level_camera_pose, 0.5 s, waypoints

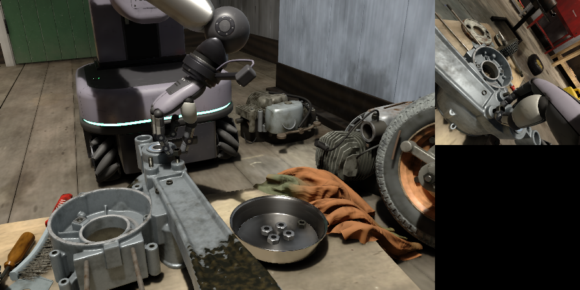R -75 245 568, 0 100 0, -95 0 -31, 3, tips 13 28 105, 13 50 106, 5 37 62, -9 34 55. Camera 465, -1 39 92, 100 4 0
R481561392500600500405500469003t500500500i500500500m500500500r500500500

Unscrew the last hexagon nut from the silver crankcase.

R481561392500600500467500405000t500507498i501491498m500500494r500500495
